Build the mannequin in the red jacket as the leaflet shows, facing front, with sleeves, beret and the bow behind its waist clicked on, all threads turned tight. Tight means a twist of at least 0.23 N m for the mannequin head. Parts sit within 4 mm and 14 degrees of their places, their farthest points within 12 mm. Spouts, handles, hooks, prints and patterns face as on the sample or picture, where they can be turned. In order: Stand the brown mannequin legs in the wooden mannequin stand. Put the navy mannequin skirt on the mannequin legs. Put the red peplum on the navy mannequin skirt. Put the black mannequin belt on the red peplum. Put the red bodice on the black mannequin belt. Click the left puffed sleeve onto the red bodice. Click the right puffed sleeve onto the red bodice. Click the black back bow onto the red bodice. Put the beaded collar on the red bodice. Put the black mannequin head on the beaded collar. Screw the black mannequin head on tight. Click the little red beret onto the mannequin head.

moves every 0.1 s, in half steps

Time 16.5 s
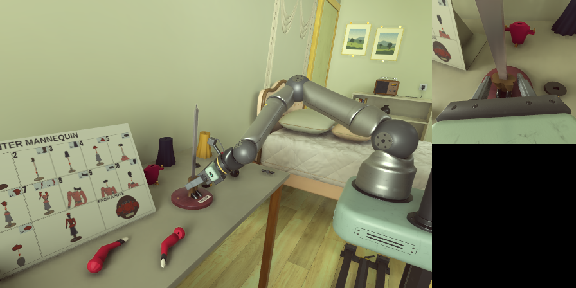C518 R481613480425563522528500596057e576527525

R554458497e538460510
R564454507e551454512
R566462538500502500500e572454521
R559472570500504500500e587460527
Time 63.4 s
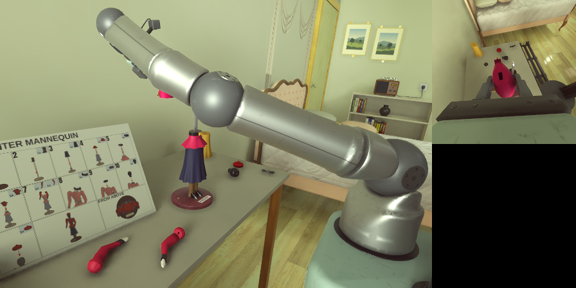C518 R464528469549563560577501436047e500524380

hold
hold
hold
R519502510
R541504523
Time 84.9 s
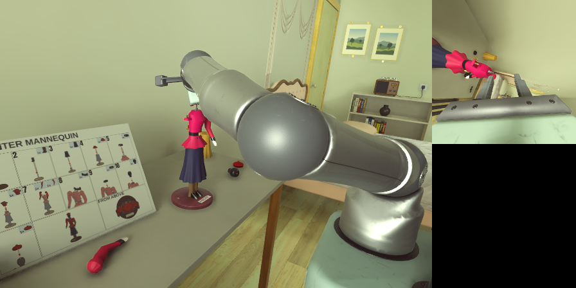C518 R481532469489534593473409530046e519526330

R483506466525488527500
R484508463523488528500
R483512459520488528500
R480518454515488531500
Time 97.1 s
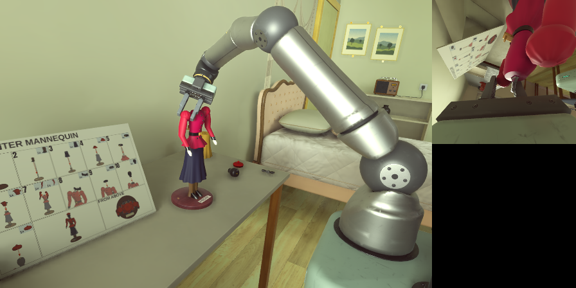C518 R476551467471573438595527488035e530489422

hold
hold
hold
hold
R502480508
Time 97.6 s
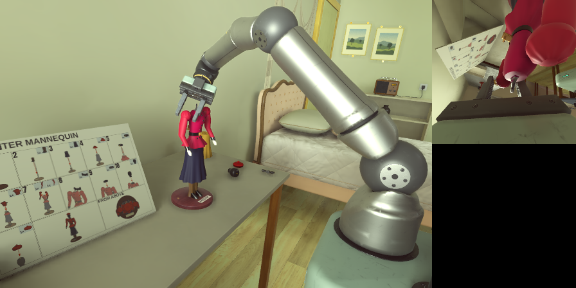C518 R476551466472573438596526487046e530489422

R507458517
R518440527502502499500e524488518
R528436537503502498500e533484525
R550446552506504494500e532488528
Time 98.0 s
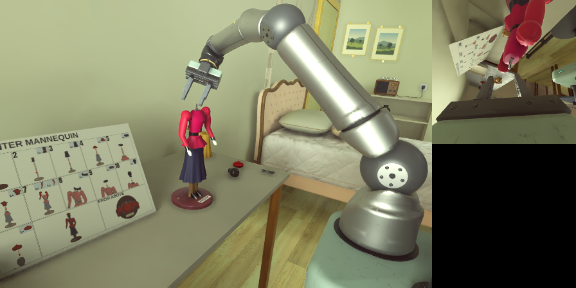C518 R481538474472575440596525487046e534487426

R568468563509506492500
R575494568513508490500
R578514568513508490500
R575536568513508490500
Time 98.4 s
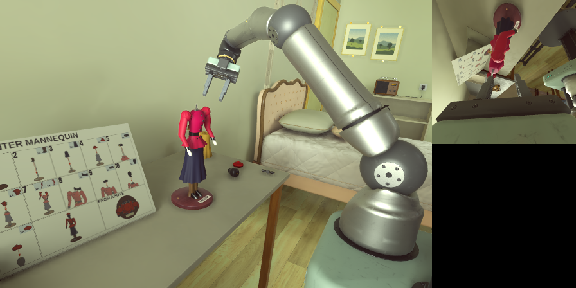C518 R496537486474581447596521484046e539486431

R573550567515508489500
R566560564515508489500
R561566562513506490500
R560570560514506492500
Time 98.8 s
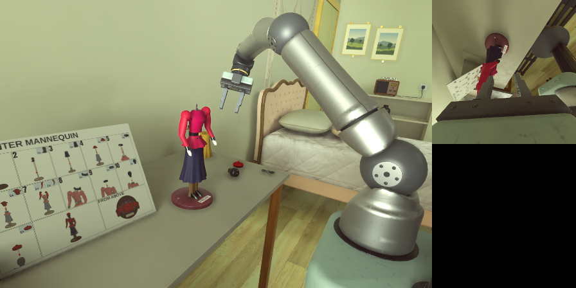C518 R512551502478588458597515480046e540489437

R560572560516508491500
R556572558513508490500
R556574558513508490500e489536529
R558574557513508490500e489538529
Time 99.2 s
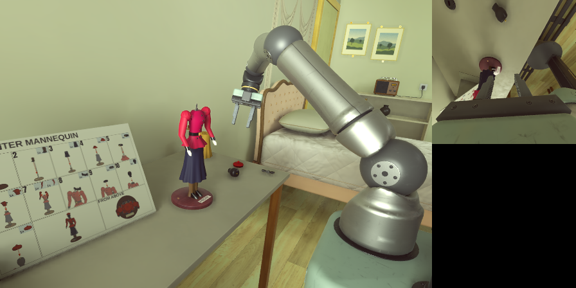C518 R525567515482593469596511475046e540495444

R557572555513508490500e494538531
R557574560513508490500e503538533
R556574558516506491500e504540535
R558572557516506491500
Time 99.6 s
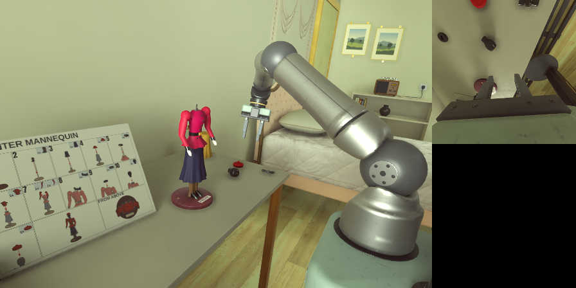C518 R537584528487597479595507471046e540504451

R558572557513508490500
R557572560513508490500
R557574560513508490500
R558572557514508492500
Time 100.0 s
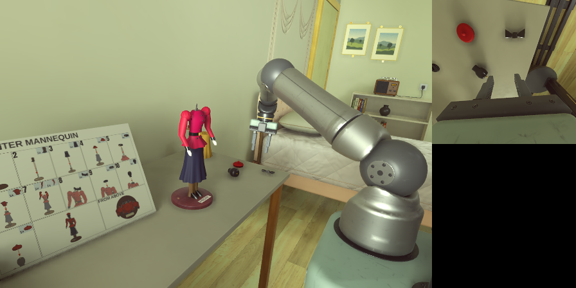C518 R550600541493599489594503466046e542515460

R558572557514506492500
R554568554514506492500
R547560549512506493500
R534544536509506492500
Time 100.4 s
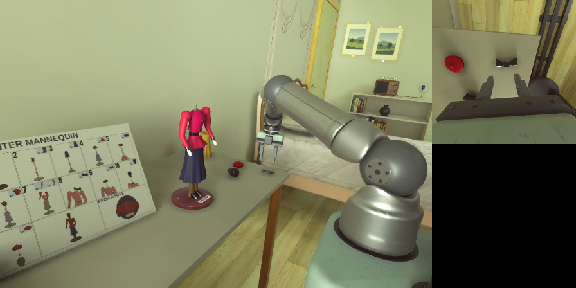C518 R561614552498600498592501462046e547527467

R523528524
R511514512503502498500
hold
hold
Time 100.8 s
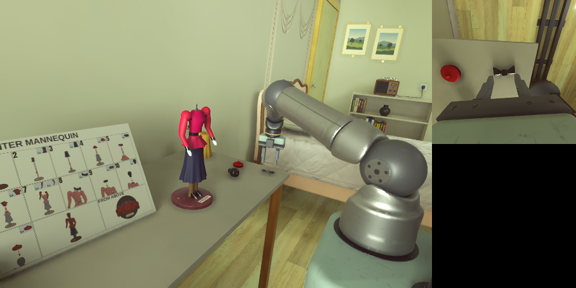C518 R563616554500600500592500460046e548530469

hold
hold
B500496500
B499486500
B499472501
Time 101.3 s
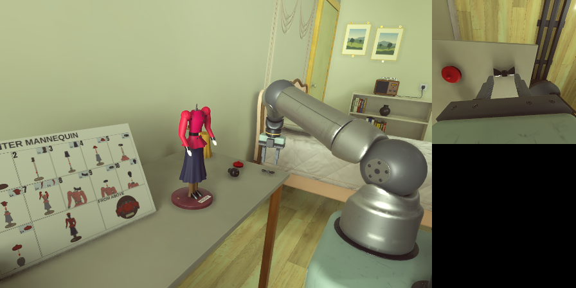C518 R564616555500600500592500460046e549530471

B500459501
B500449501
B499443501
B499441501
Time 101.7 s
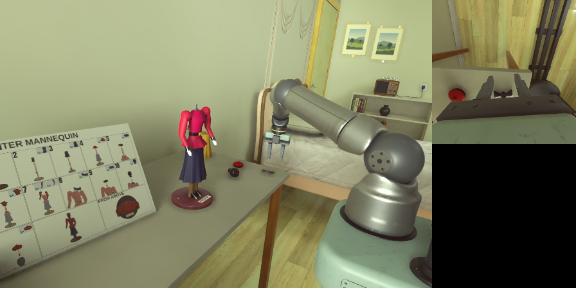C518 R575616574500600500592500461046e560530489

B500442501
B500448501
B499457501
B499469501
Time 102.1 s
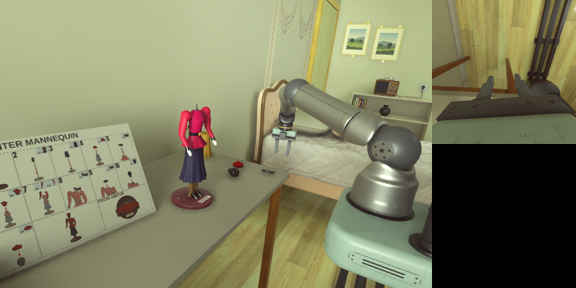C518 R587617594500600500592500461046e572530509

B500483500
hold
hold
hold
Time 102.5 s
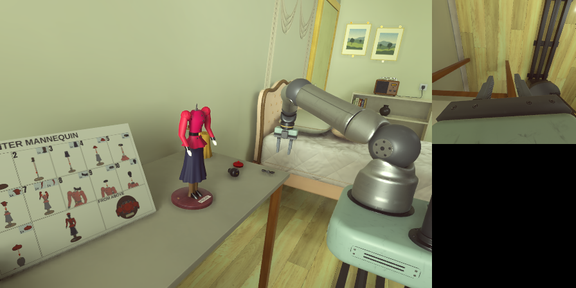C518 R589616597500600500592500461046e574530512

hold
hold
R492500486493500504527
R483502473485500506500
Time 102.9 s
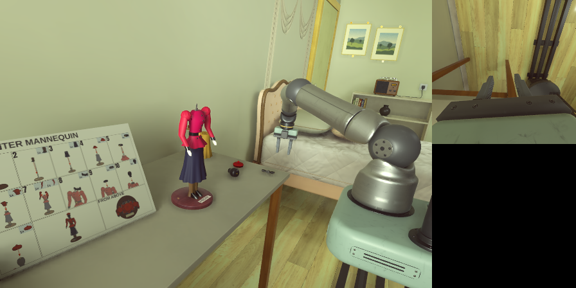C518 R588616596499600498592500461046e574530512

R474502457477500508500
R467502445472500511500
R466500439468500513500
R462500436467500514500
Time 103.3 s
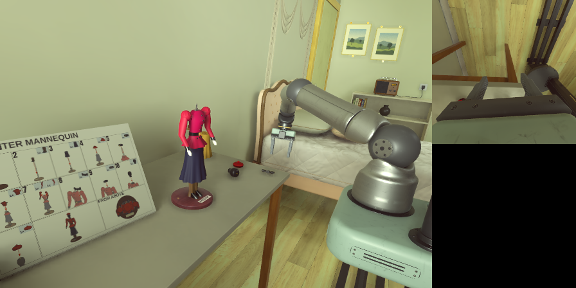C518 R581617585491597479592500461073e575530513

R462500436465500515500
R462500436465500515500
R465500437467502514500
R463498438467502514500
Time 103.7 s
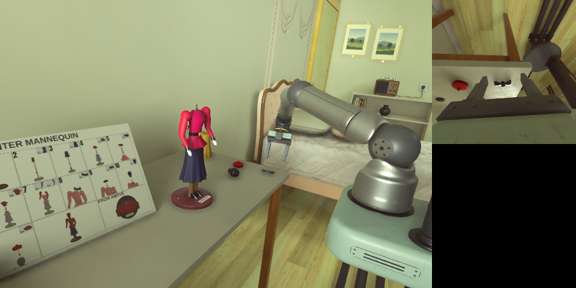C518 R573617571481587455592500460073e576532514

R466496443468500513500
R470498450472500511500
R476498461478500510500
R485498474486500508500
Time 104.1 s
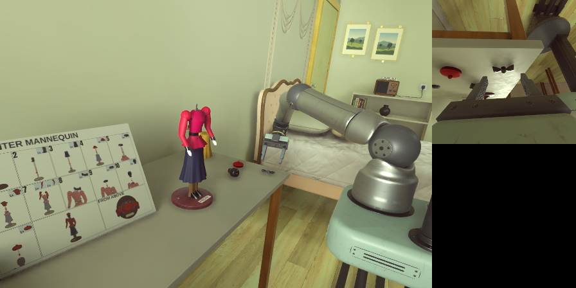C518 R567616561474575439592500460073e576535514

hold
R499500498
hold
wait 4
R499502498
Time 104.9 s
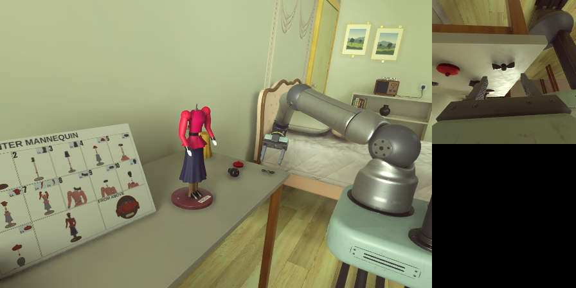C518 R566616559472572436592500460073e576535514

hold
hold
hold
R497516495
R496530489
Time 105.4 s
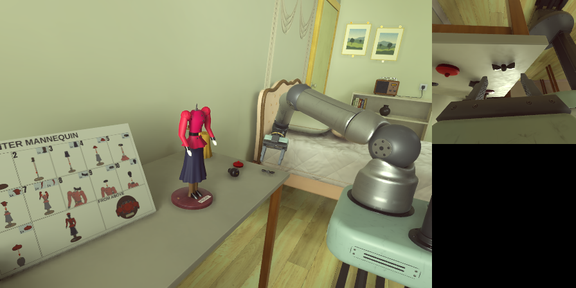C518 R565617558472572437592500460073e575535514

R494534485
R495530487
R494526490
R495520491
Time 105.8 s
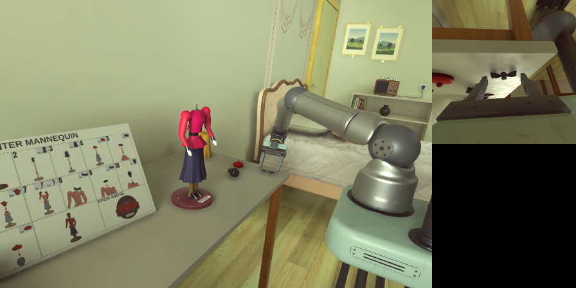C518 R564624555472572436592500460073e574538514

R497512495
hold
hold
hold
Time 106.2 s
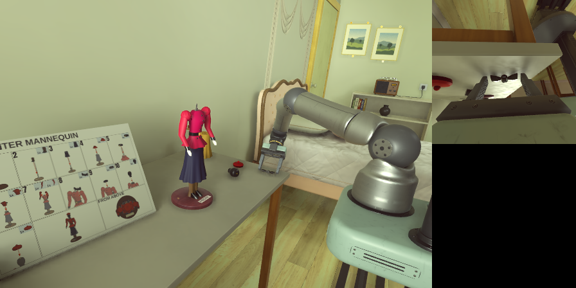C518 R564626555472572436592500460073e573538514

R504486507
R507472512
R508460518
R508458523
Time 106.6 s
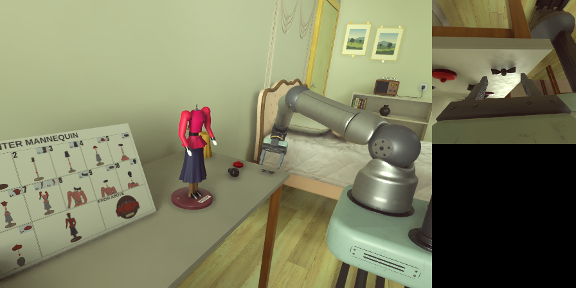C518 R565620557472572437592500460073e575536514

R510470522500502500500
R509486516498504501500
R505496509
hold
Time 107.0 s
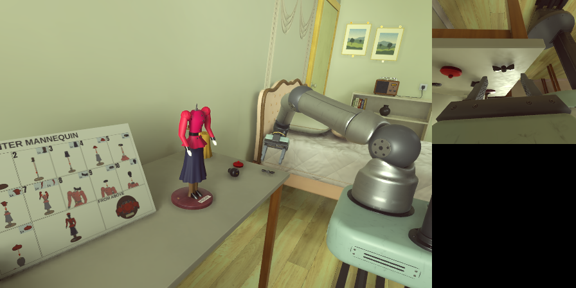C518 R567616561471572437591500459073e578537516

hold
R500500500
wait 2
R493510488
R487522477500498500500
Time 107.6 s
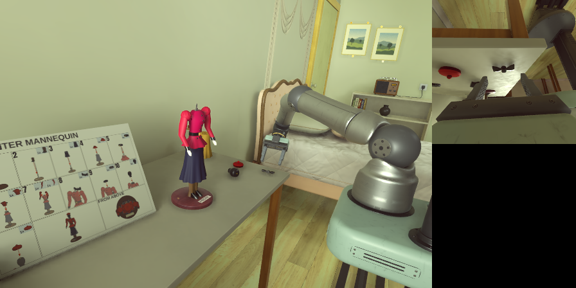C518 R566617560471572437591500459073e577536515

R486530476
R492534482
R494532485
R496524489
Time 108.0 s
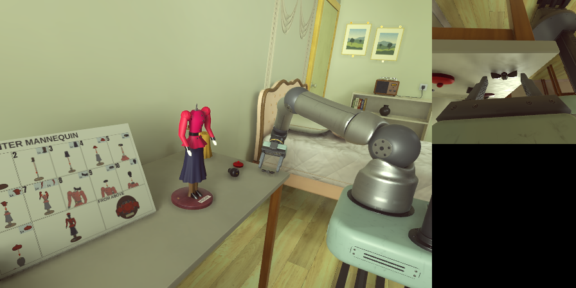C518 R564624555471572436591500459073e574538514

R499512494
hold
hold
R504486507
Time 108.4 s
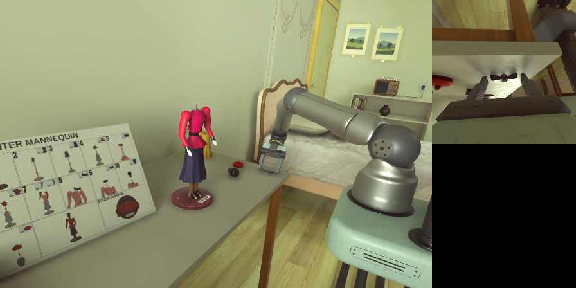C518 R564625555471572436591500460073e573538514

R506472515
R509460520
R511456524
R511470524500498500500
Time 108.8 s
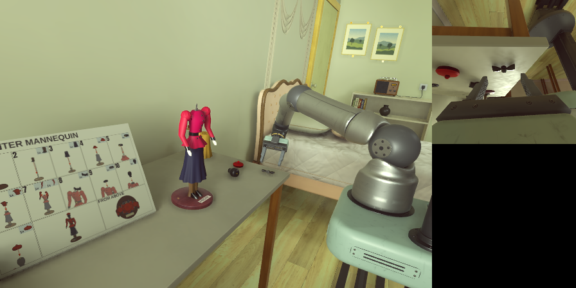C518 R566617559472572436592500460073e576536515

R511488519
R506498510
hold
hold
hold
